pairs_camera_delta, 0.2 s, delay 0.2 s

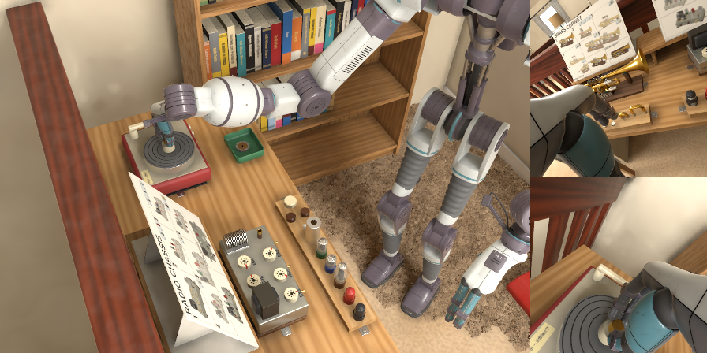R -300 -119 1788, 0 67 74, -46 -66 60, 14, tips 21 39 153, 34 72 154, 9 73 154. L 468 276 1342, 1 66 75, 68 -55 49, 119, tips 21 14 152, 30 -130 154, 6 -130 154. Base. Camera 1404, 0 -66 -75

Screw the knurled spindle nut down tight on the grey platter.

R: position x=+0 y=+1 z=+0 rotation rx=+1.1 ry=+7.9 rz=+8.7 grip=-14 thumb thumb_x=+4 thumb_y=+15 thumb_z=-4 index index_x=-1 index_y=-6 index_z=-2 middle middle_x=+0 middle_y=-6 middle_z=-3 | L: position x=+0 y=+0 z=+0 rotation rx=+0.1 ry=+0.0 rz=+0.0 index index_x=+0 index_y=+0 index_z=+0 middle middle_x=+0 middle_y=+0 middle_z=+0 | base forward=+0 left=+0 turn_left=+0.0
